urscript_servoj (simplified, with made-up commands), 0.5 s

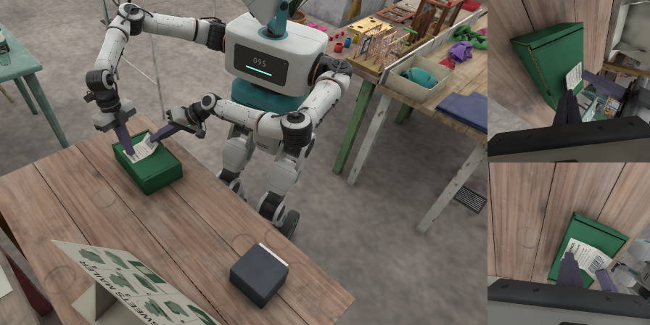R joints 112 45 -122 80 -59 71 -61, 537 -262 901, 1 25 -97, -100 7 1, 0. L joints 87 3 -100 100 -139 46 -1, 451 -229 911, 43 -67 -61, 67 -22 71, 0. Torso joints 311. Base. Camera 1080 461 1722, -62 -33 -71, -52 85 6
right: servoj([1.9516, 0.7913, -2.1263, 1.3990, -1.0286, 1.2334, -1.0652])
right: rq_move(255)
left: servoj([1.5246, 0.0577, -1.7377, 1.7499, -2.4344, 0.8026, -0.0208])
left: rq_move(255)
set_torso([0.311])
set_base([0.000, 0.000, 0.0000])

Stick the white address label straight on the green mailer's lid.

right: servoj([1.9127, 0.7911, -2.1281, 1.4040, -1.0422, 1.1939, -1.0666])
left: servoj([1.5257, 0.0567, -1.7382, 1.7451, -2.4289, 0.7990, -0.0248])
set_base([0.000, 0.000, -0.0001])
